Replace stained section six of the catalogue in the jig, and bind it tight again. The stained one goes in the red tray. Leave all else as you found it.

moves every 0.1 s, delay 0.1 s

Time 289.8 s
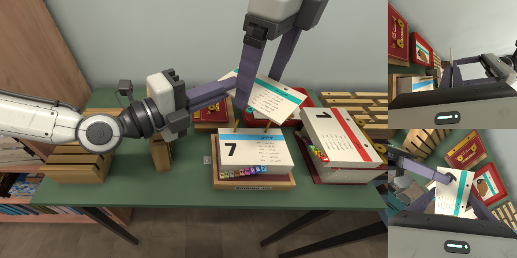C549 R535559325500600500571500571109e598494283 L525558330587500550500400500005e398530288 E500550

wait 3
L500500499500500500521
hold
hold
L500500500
hold
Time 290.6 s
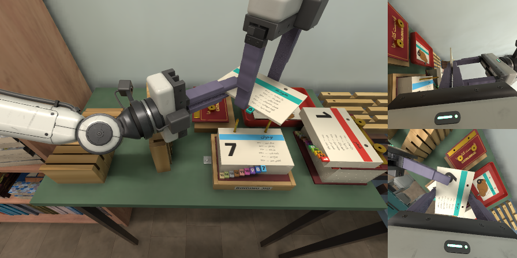C549 R535559325500600500571500571103e598494283 L525558330587500550500400500005e398530288 E500550

hold
L497500499
L493500496
L486500492
L477500487
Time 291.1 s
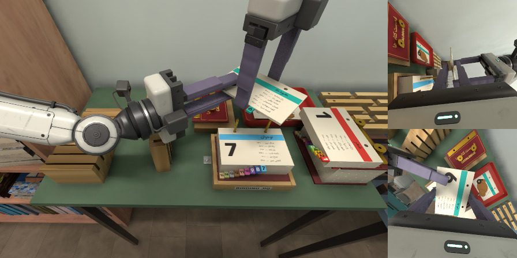C549 R535559325500600500571500571103e598494283 L524558329587500550500400500026e396530287 E500550

R500499498500496500500 L470499485500500500530
R500499494500488500500 L465499486
R502500486500480500500 L464498490
R503502477500473500500e512501493 L465496496e471508459
R504509475500469500500 L471496499e478506465
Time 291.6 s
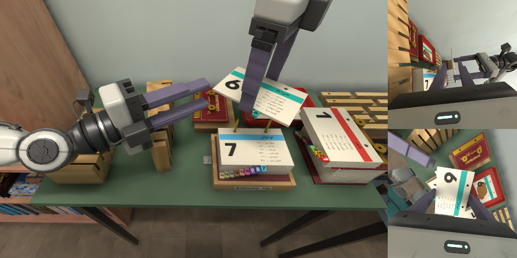C550 R536559322500600500558500582103e600495282 L507558322586500550500400500047e380533270 E500550

R503520479500469500500 L480499500
R502528486499472500500 L490500501
R501530492499477500500
R500525497500485500500
R500516499500494500500
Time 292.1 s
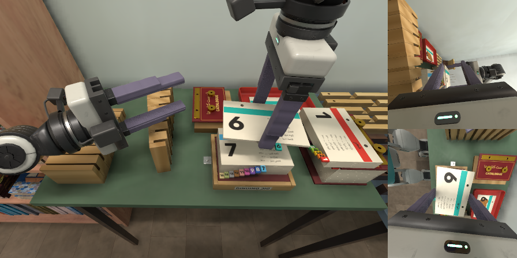C549 R537572312500600500504500600103e606502283 L498557322587500550500400500056e373536259 E500550

R500508500
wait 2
R500500500
hold
R501501500
R501501500500499500500
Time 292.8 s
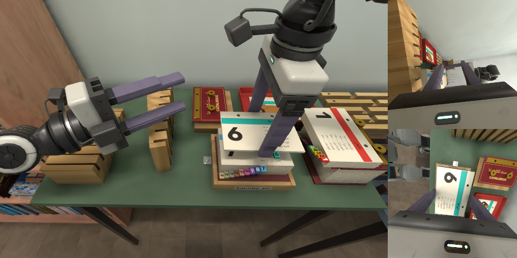C549 R537575312500600500502500600103e607503283 L498557322587500550500400500056e373536259 E500550

R501503500
R501505500
R500506500
R500506500
R500509500 L499500500
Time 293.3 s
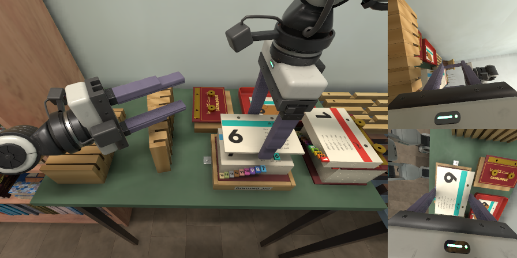C549 R538577312500600500501500600103e607504283 L498557322587500550500400500056e373536259 E500550

R500512500
R500513500 L500500500
R500514500
R499514500e498502502
R499511500
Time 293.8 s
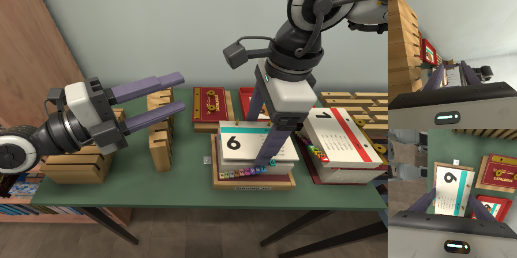C549 R538584312500600500501500600103e607507285 L498557322587500550500400500056e373536259 E500550

R500506500
hold
R500501500500500500508
hold
hold
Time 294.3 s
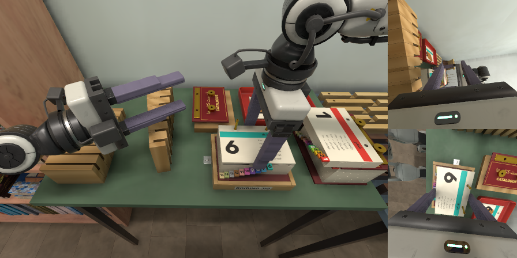C549 R537587312500600500501500600103e607507285 L498557322587500550500400500056e373536259 E500550

hold
hold
hold
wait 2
R500494500
R500486500500500500497
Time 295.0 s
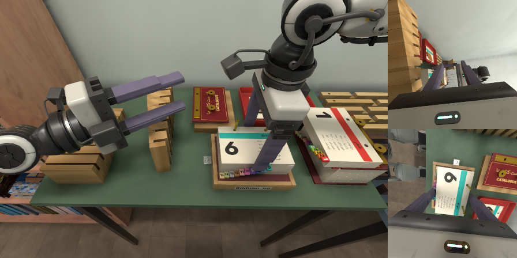C549 R537587312500600500501500600111e607507285 L498557322587500550500400500056e373536259 E500550

R500474500
R502466501500502500500
R511466501499510500500
R523471501499520500500
R535482502500530499500e521494477
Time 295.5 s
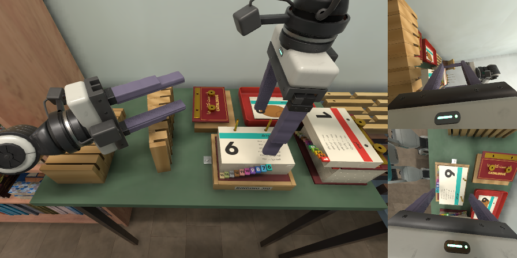C549 R541571312499600500512500599108e608502281 L498557322587500550500400500056e373536259 E500550

R544493504500537499500e525500475
R547499504500539500500e527506474
R548501504500539500500e525509474
R547502503500539499500e522510476
R546504504500539499500e520512478
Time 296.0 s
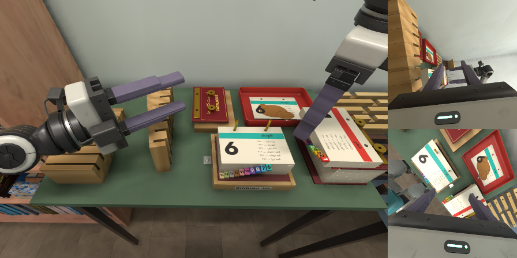C549 R565568314499600500574501567108e622504267 L498557322587500550500400500056e373536259 E500550

R542509504500539499500e517512480
R536513503500538499500e513512484
R523514501500533499500e508509490
R510512501500525499500
R503507500500513500500
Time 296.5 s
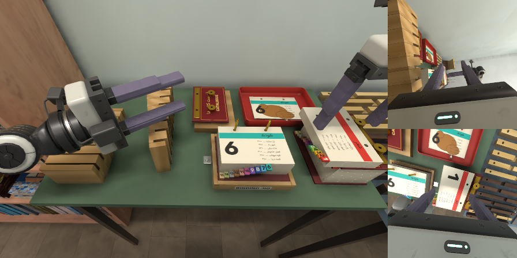C549 R584574316500600500600500505108e631510258 L498557322587500550500400500056e373536259 E500550

R500502500500504500500
hold
hold
hold
hold
R500505500
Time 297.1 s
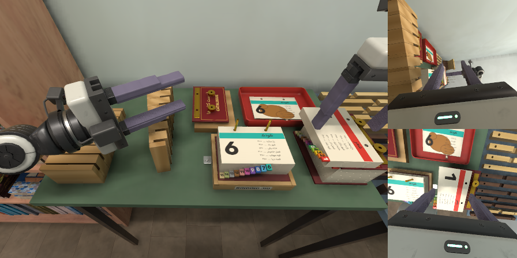C549 R584575316500600500600500497108e631511257 L498557322587500550500400500056e373536259 E500550

R500511500
R500518500
R500522500
R500518500
R500511500
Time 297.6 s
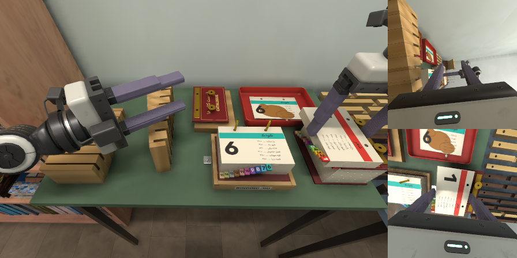C549 R584582316500600500600500497108e632513258 L498557322587500550500400500056e373536259 E500550

R500505500
hold
hold
R500500500500500500496
hold
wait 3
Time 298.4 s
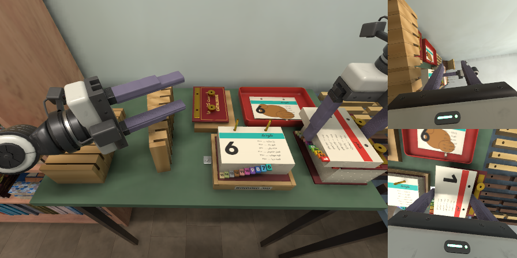C549 R584585316500600500600500497108e632514258 L498557322587500550500400500056e373536259 E500550

R500500500500500500496
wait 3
R500500500500500500496
hold
hold
R500497500
R500493500
R500488500
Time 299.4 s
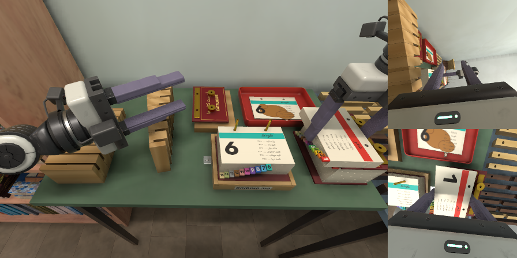C549 R584585316500600500600500497103e632514258 L498557322587500550500400500056e373536259 E500550

R500485500
R500487500
R500491500
hold
R500499500
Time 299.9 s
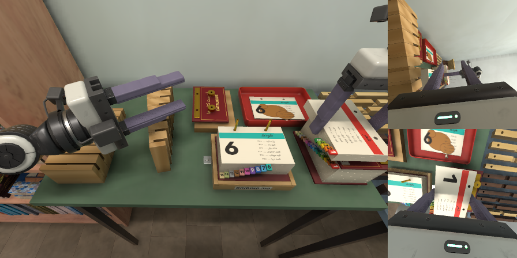C549 R584579316500600500600500497103e632513258 L498557322587500550500400500056e373536259 E500550

hold
hold
R500494500e498494500
R499487500
R492484500
R485486499500498500500
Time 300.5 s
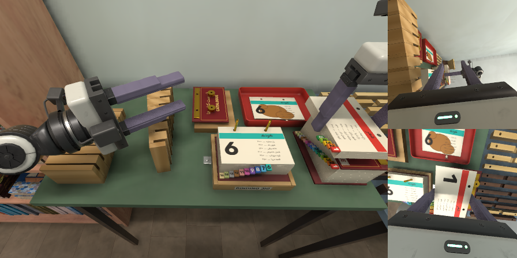C549 R584576316500600500600500497103e631511257 L498557322587500550500400500056e373536259 E500550

R479490499500491500500
R475494498500483500500
R474497498500475500500
R474499498500470500500
R474499498500468501500e489493512
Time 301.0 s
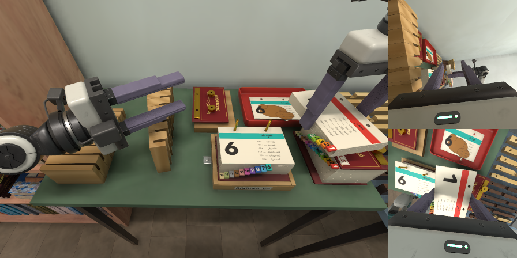C549 R571571315500600500596499528103e625506265 L498557322587500550500400500056e373536259 E500550

R474499498500467501500e488493513
R474499498500467500500e487494514
R474500498500467500500
R474501498500468500500
R474501498500468501500
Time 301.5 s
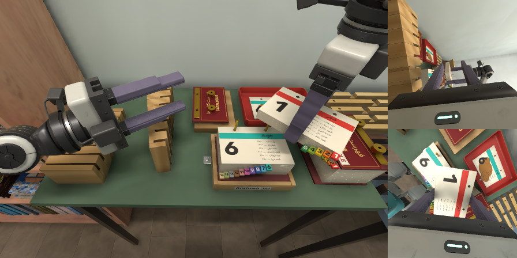C549 R558571314500600500565500576103e619503271 L498557322587500550500400500056e373536259 E500550

R474501498500467501500
R474501498500468500500e484497515
R474503498500473500500e482496514
R476504498500480500500
R483507498500489500500
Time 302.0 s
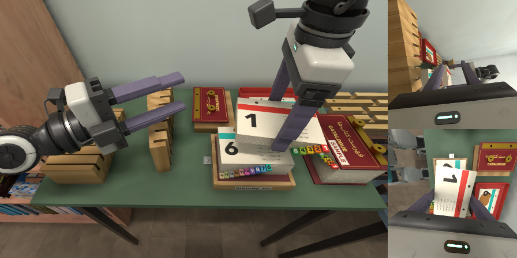C549 R542572312500600500507500600103e609502281 L498557322587500550500400500056e373536259 E500550

R490508499
R495505499
hold
R500500500500500501500
hold
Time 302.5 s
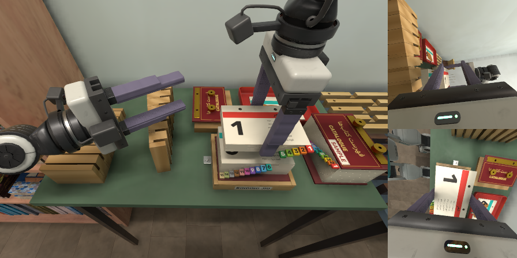C549 R538574312500600500501500600103e607502283 L498557322587500550500400500056e373536259 E500550

hold
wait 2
R500501500
R500503500
R500504500
R501505500
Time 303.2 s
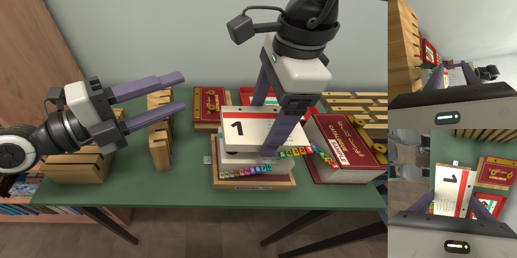C549 R538575312500600500501500600103e607503283 L498557322587500550500400500056e373536259 E500550

R501505500
R500505500
R500506500
R500506500
R500506500
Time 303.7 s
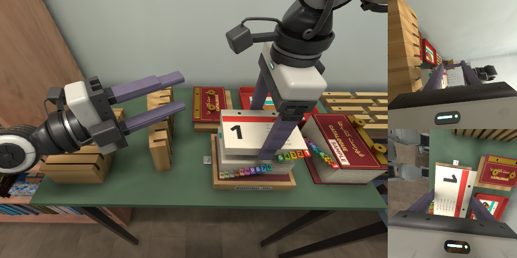C549 R538578312500600500501500600103e607504283 L498557322587500550500400500056e373536259 E500550

R500505500
R500505500
R500505500
R500505500
R499505500
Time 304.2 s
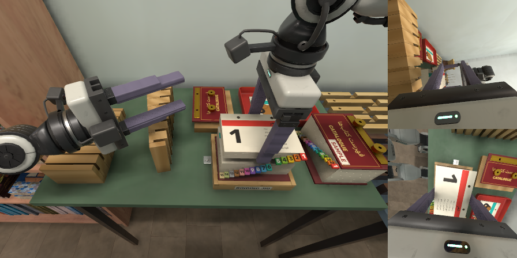C549 R538581312500600500501500600103e607505284 L498557322587500550500400500056e373536259 E500550

R499506500
R500506500
R501505500
R500505500
R500505500500500500510
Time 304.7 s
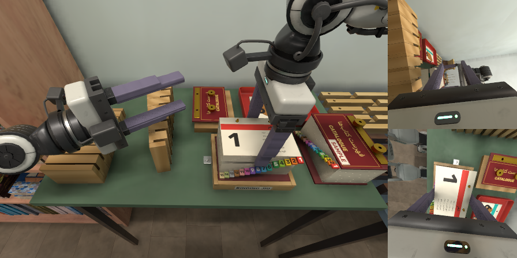C549 R538584312500600500501500600103e607507285 L498557322587500550500400500056e373536259 E500550

R500504500500500500508
hold
hold
R500500500
hold
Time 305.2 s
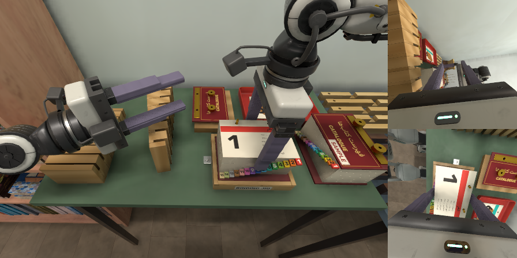C549 R538586312500600500501500600111e607508285 L498557322587500550500400500056e373536259 E500550

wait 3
R500494500
R500487500500500500504
R500476500e498487495
R499467502500498500500
R494468511500490499500
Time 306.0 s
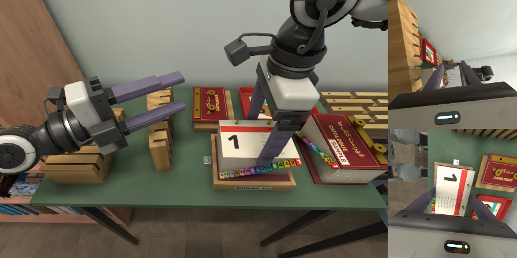C550 R538580312500600500501500600111e607505283 L498557322587500550500400500056e373536259 E500550

R489476523500480499500
R485486533499470500500
R483494539500464500500
R481499542501462500500
R480500542501461500500e466508519
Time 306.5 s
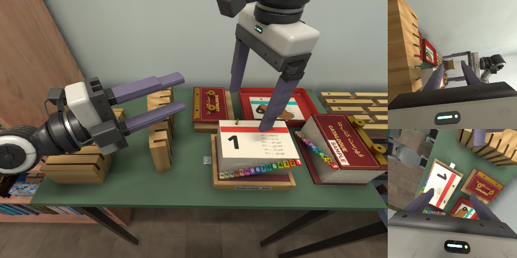C549 R531569325500600499459501591115e597504290 L498557322587500550500400500056e373536259 E500550

R481502541500460500500e465509517
R481504542501460500500e463512516
R482508541501461500500e461514514
R482514539501462500500
R485524533502468501500
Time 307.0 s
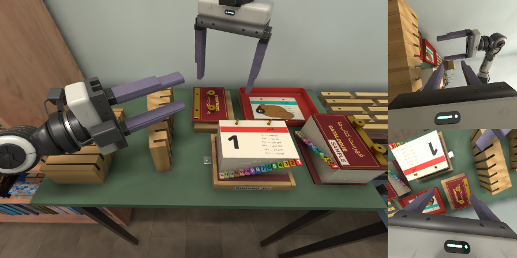C549 R521570348500600499408501539115e576511299 L498557322587500550500400500056e373536259 E500550

R489533526502475501500
R495537515501486500500
R498536506
R500528502
R500517500501500500500
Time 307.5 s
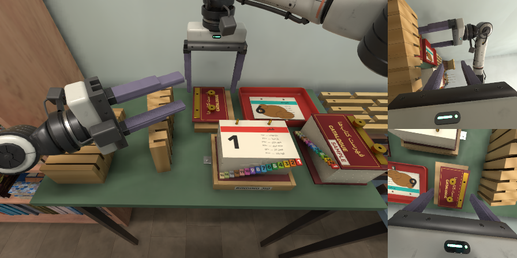C550 R516587359500600499400500502115e565522303 L498557322587500550500400500056e373536259 E500550

R500507500
R500502500
hold
hold
R500506500
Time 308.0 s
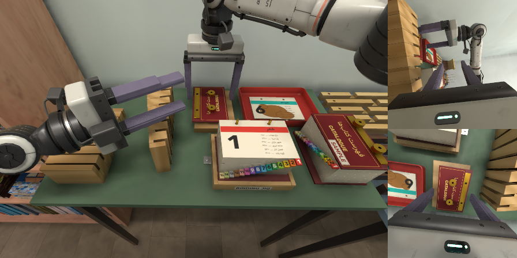C549 R516592359500600500400500501115e566524304 L498557322587500550500400500056e373536259 E500550

R500512499
R500514499
R500511500
R500506500
hold
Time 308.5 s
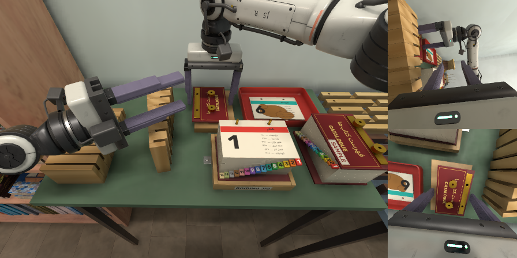C549 R516598359500600500400500502115e566527304 L498557322587500550500400500056e373536259 E500550

R500501500
R500501500500500500496
R500500500
hold
R500500500500500500496
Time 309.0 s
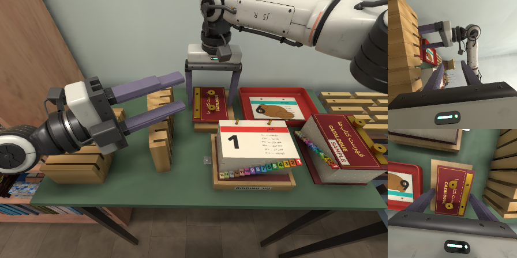C549 R516598359500600500400500502111e566527304 L498557322587500550500400500056e373536259 E500550

R500500500
R500500500500500500496
hold
R500500500500500500496
hold
R500500500500500500496
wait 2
R500494500
R500486500
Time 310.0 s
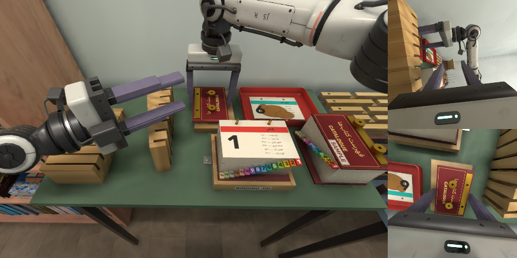C549 R516598359500600500400500502105e566527304 L498557322587500550500400500056e373536259 E500550

R499476500
R499468500
R500464500
R501465498500501500500
R504469491500508500500
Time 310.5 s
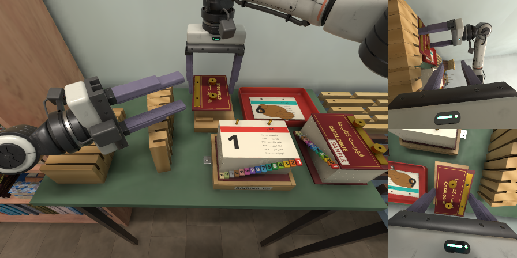C549 R516584359500600500400500501105e565521303 L498557322587500550500400500056e373536259 E500550

R508474483500517500500
R512481476500525500500e527482493
R514487472499530500500e530483491
R514492470499532500500
R514495469499533500500
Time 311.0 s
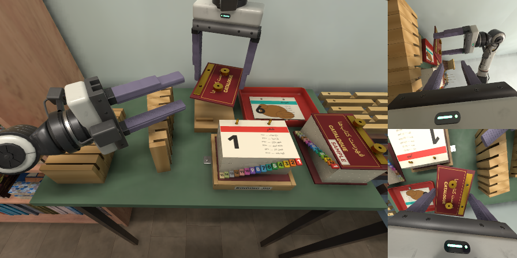C549 R520572349500600501407500537105e576511299 L498557322587500550500400500056e373536259 E500550

R514498468499533500500
R515499468499533500500
R515499468499533500500
R514499468499533500500
R514500469500532500500e523490484
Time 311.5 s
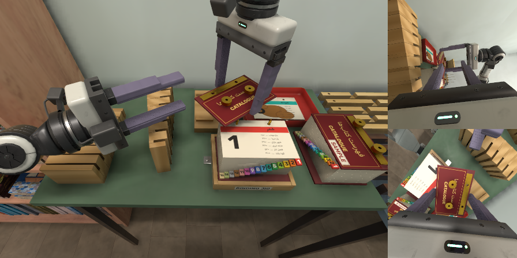C549 R529570332500600500447500585105e593506293 L498557322587500550500400500056e373536259 E500550

R514502469500531500500e522490483
R514503469499527500500e521494484
R514505471499521500500e519497485
R509507480499512500500
R504508490
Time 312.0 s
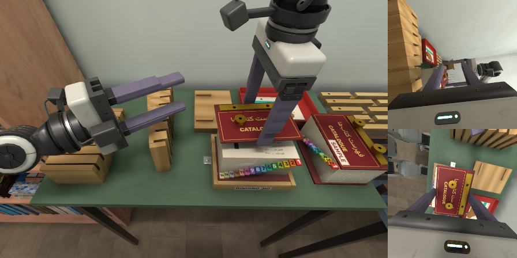C549 R536572315500600500497500600105e605502284 L498557322587500550500400500056e373536259 E500550

R502505496
hold
R500499500
hold
hold
R500500501
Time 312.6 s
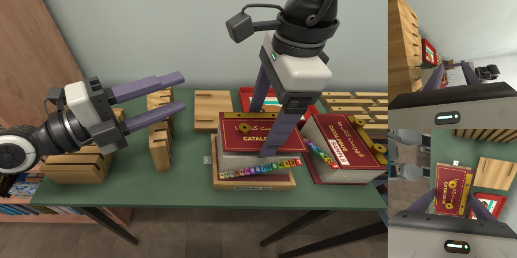C550 R538574312500600500501500600105e607503283 L498557322587500550500400500056e373536259 E500550

R500502501
R500504500
R500505500
R500505500
R500505500
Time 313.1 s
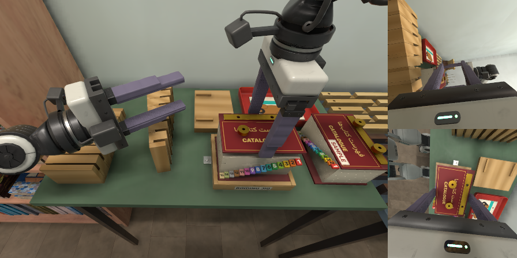C549 R538576312500600500501500600105e607504283 L498557322587500550500400500056e373536259 E500550

R500505500
R500505500
R500505499
R500505499500500500510
R500504500501500500509
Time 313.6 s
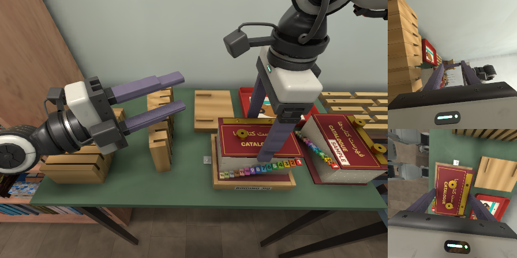C549 R538580312500600500500500600105e607505284 L498557322587500550500400500056e373536259 E500550

hold
hold
hold
hold
R500500500
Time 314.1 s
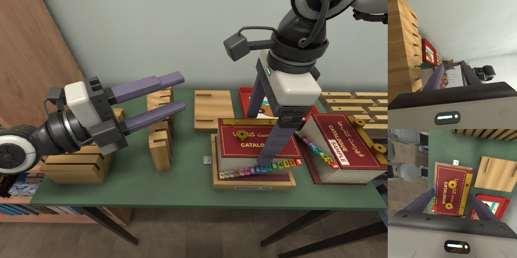C549 R538580312500600500501500600114e607505284 L498557322587500550500400500056e373536259 E500550

hold
hold
R500494500
R500489500500500500460
R497485500500500500460
R494484500500497500460
